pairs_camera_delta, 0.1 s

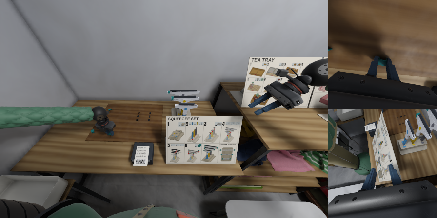R 397 -2 475, -62 57 54, 2 -68 73, 36. L -390 181 797, 1 74 68, 99 9 -10, 22. Base. Camera 698, 0 -73 -68

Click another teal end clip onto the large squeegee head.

R: position x=+0 y=+0 z=+0 | L: position x=+5 y=-11 z=-9 rotation rx=+0.4 ry=+0.7 rz=+0.7 grip=-22 | base forward=+0 left=+0 turn_left=+0.0
